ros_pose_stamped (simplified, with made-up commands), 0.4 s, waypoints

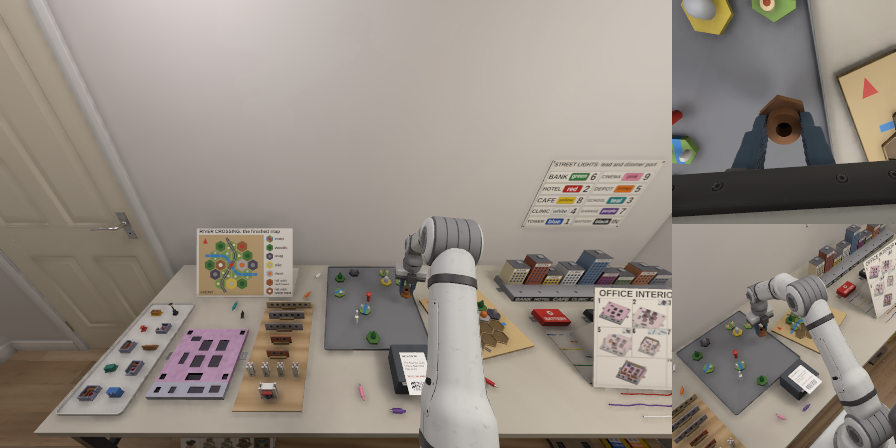R 674 -135 82, 0 1 -100, -15 -99 -1, 30. Base. Camera 14 150 770, 87 0 -50, 0 -100 0
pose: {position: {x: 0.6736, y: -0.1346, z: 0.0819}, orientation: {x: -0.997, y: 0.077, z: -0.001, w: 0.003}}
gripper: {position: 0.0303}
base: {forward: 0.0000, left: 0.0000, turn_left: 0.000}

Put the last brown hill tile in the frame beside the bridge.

pose: {position: {x: 0.6072, y: -0.2674, z: 0.0808}, orientation: {x: -1.000, y: 0.004, z: 0.001, w: -0.001}}
gripper: {position: 0.0000}
